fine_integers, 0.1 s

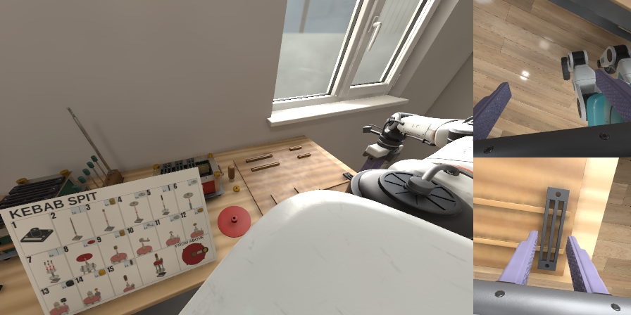R -15 -805 68, 1 0 -100, -54 -84 0, 43. L 248 279 365, 0 0 -100, 0 -100 0, 128. Base. Head -52 38. Camera 123 -69 560, 49 -62 -61, -79 -61 0
-1468,-80509,6791,-30129,8854,-122,4343,24784,27871,36483,31401,-3,16,12800,0,0,0,-9092,6578

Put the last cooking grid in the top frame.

-1464,-80503,5291,-30175,8868,-97,4344,24782,27896,36468,31412,-2,14,12800,-1,-7,-2,-9087,6578
